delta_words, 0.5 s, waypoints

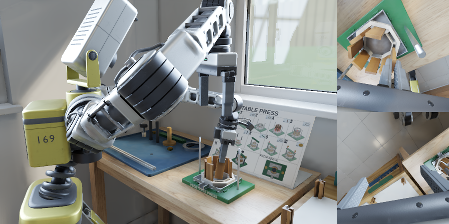R 106 131 640, 0 100 0, -29 0 96, 110. L 192 399 964, -14 99 1, -7 0 -100, 7. Base. Camera 535, 0 22 98, 100 2 0

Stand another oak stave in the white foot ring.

R right 0 L right 2 down 9 near 1 ccw 1 tipright 1 close 7 B500500500
